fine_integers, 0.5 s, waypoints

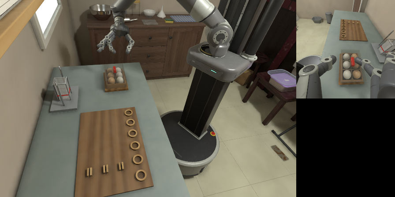R 393 -388 197, 47 67 -58, 84 -55 4, 56, tips 0 -40 176, 30 121 160, 0 38 178, -30 124 157. Base. Camera 940 376 676, -54 -50 -67, -73 68 7
39339,-38838,19726,-21697,-12052,-11524,5552,0,-4037,17589,3034,12122,16010,0,3846,17805,-3035,12421,15723,0,0,0

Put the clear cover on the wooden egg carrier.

35892,-39213,22531,-21533,-12139,-11493,5602,0,-4104,17567,3034,12578,15608,0,3894,17760,-3034,12353,15786,53,0,3
